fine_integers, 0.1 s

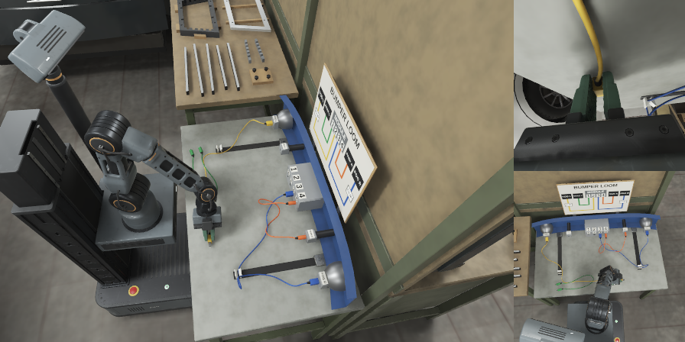R 323 -153 20, -2 -45 -89, 100 -3 0, 13. Base. Camera 401 -647 1092, 10 57 -81, 99 -13 3
32341,-15263,2032,19888,19378,-4806,1270,0,0,0

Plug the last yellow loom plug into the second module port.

32914,-14890,5461,19339,19826,-4809,0,-2,0,0
